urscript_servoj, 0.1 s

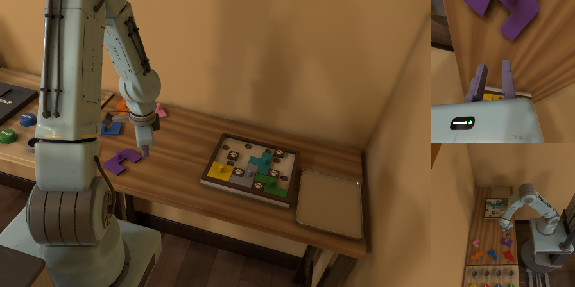R joints -19 32 -14 133 21 20 36, 426 45 72, 0 0 -100, 86 50 0, 28. Torso joints 525. Base. Camera -249 -307 726, 74 16 -65, 28 -96 7
servoj([-0.3291, 0.5539, -0.2528, 2.3205, 0.3660, 0.3556, 0.6289])
rq_move(154)
set_torso([0.525])
set_base([0.000, 0.000, 0.0000])

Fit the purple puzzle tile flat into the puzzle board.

servoj([-0.4625, 0.5881, -0.2469, 2.2962, 0.4148, 0.3583, 0.7357])
